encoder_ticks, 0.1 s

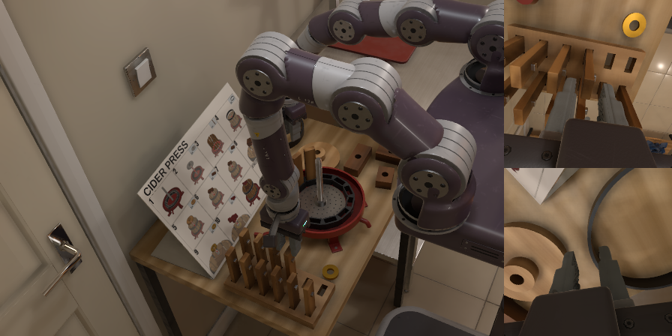R joints 1 90 2 51 1 37 -67, 568 -198 59, 0 1 -100, 91 -42 0, 25. L joints 5 49 21 116 -1 -6 -94, 350 215 152, 0 0 -100, -100 0 0, 28. Torso joints 919. Base. Camera -87 859 1219, 43 -55 -72, -85 -51 -12
2062,3077,2070,2626,2057,2465,1285,25,2109,2604,2283,3368,2033,1983,981,28,919,0,0,2048

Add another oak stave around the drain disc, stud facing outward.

2062,3097,2037,2640,2057,2463,1285,25,2110,2667,2255,3359,2037,1957,976,28,921,0,0,2048
